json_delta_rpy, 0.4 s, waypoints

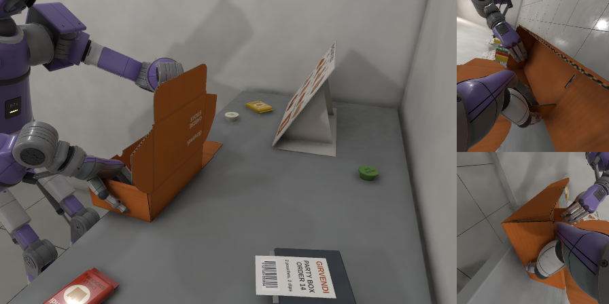R 611 -152 874, 66 -4 -75, -8 99 -13, 4, tips 14 36 124, 20 55 123, 3 54 123, -12 53 120. L 614 91 904, 56 6 -83, -6 100 3, 10, tips 15 -33 124, 21 -57 126, 4 -58 125, -12 -59 122. Base. Camera 1082 -598 1336, -39 79 -47, 90 44 0

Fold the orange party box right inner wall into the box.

{"right": {"position": {"x": -1.8, "y": -0.9, "z": -18.2}, "rotation": {"roll": -0.3, "pitch": 0.6, "yaw": 0.4}, "grip": 0.00, "thumb": {"thumb_x": 6.2, "thumb_y": 40.2, "thumb_z": -22.8}, "index": {"index_x": 0.2, "index_y": -18.6, "index_z": -8.7}, "middle": {"middle_x": 0.9, "middle_y": -8.0, "middle_z": -3.6}, "ring": {"ring_x": 0.3, "ring_y": -2.1, "ring_z": -0.9}}, "left": {"position": {"x": 1.4, "y": -0.4, "z": -1.1}, "rotation": {"roll": 0.0, "pitch": 0.1, "yaw": 0.0}, "grip": 0.00, "thumb": {"thumb_x": 0.1, "thumb_y": -7.7, "thumb_z": 0.1}, "index": {"index_x": 0.0, "index_y": 7.6, "index_z": 0.1}, "middle": {"middle_x": 0.0, "middle_y": 7.9, "middle_z": 0.1}, "ring": {"ring_x": 0.0, "ring_y": 8.0, "ring_z": 0.1}}, "base": {"forward": 0.0, "left": 0.1, "turn_left": 0.0}}
